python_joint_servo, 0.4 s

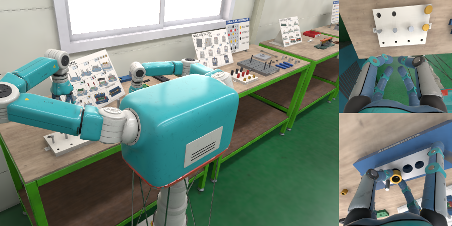R joints 76 37 -67 99 78 -92 52, 459 -106 68, 8 0 -100, 92 39 7, 18, tips 0 -15 122, 84 0 118, 0 16 123, -84 0 118. L joints 88 77 -66 116 -74 95 9, 402 292 215, 1 0 -100, 65 -76 0, 19, tips 0 16 123, 16 0 123, 0 -16 123, -16 0 123. Torso joints 435. Base. Camera -568 603 801, 62 -58 -53, -65 -75 7
right.servo_j([1.320, 0.652, -1.166, 1.730, 1.356, -1.602, 0.911])
right.gripper.move(0.018)
right.move_thumb(0.000, -0.015, 0.122)
right.move_index(0.084, 0.000, 0.118)
right.move_middle(0.000, 0.016, 0.123)
right.move_ring(-0.084, 0.000, 0.118)
left.servo_j([1.529, 1.351, -1.151, 2.022, -1.286, 1.652, 0.165])
left.gripper.move(0.019)
left.move_thumb(0.000, 0.016, 0.123)
left.move_index(0.016, 0.000, 0.123)
left.move_middle(0.000, -0.016, 0.123)
left.move_ring(-0.016, 0.000, 0.123)
torso.move(0.435)
base.move(0.000, 0.000, 0.000)

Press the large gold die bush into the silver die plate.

right.servo_j([1.306, 0.651, -1.171, 1.734, 1.339, -1.585, 0.913])
right.gripper.move(0.003)
right.move_thumb(0.000, -0.001, 0.115)
right.move_index(0.085, 0.000, 0.118)
right.move_middle(0.000, -0.006, 0.110)
right.move_ring(-0.085, 0.000, 0.118)
left.gripper.move(0.018)
left.move_thumb(0.000, 0.015, 0.123)
